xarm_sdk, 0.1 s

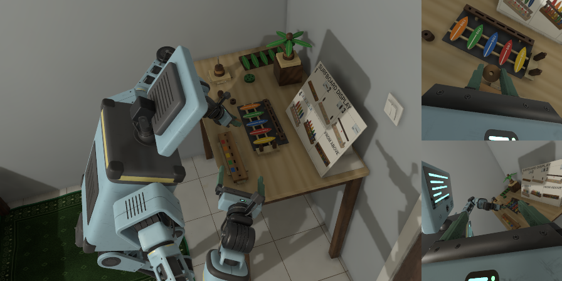R 361 -278 436, 33 94 -7, 86 -33 -39, 110. L 493 264 98, 64 13 -76, 21 -98 1, 35. Base. Camera 191 -958 1379, 9 66 -74, 96 -25 -10
right.set_servo_cartesian([360.7, -277.7, 436.4, -99.9, -66.7, -10.0])
right.set_gripper_position(850)
left.set_servo_cartesian([492.6, 264.1, 97.9, 179.3, -40.8, 12.6])
left.set_gripper_position(273)
base.move(0.0, 0.0, 0.0)

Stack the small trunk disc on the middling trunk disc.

right.set_servo_cartesian([360.9, -277.9, 436.3, -100.1, -66.5, -9.8])
left.set_servo_cartesian([490.2, 327.1, 109.9, 180.0, -40.7, 20.2])
left.set_gripper_position(1)
base.move(-0.1, 0.1, 0.0)
